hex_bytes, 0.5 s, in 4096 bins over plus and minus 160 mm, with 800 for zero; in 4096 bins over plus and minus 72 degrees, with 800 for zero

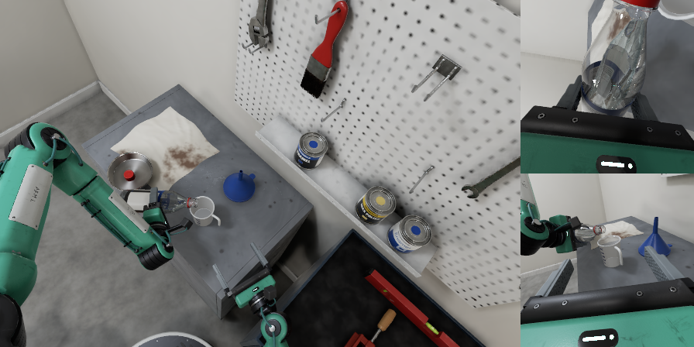R 30 939 224, -53 9 85, 85 0 53, 110. L -216 996 413, -17 40 90, 20 91 -36, 66. Camera 1090, 9 88 46, 99 -11 0

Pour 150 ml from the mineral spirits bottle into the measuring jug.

80080080080080080000A7F67EB80382A7CB884701
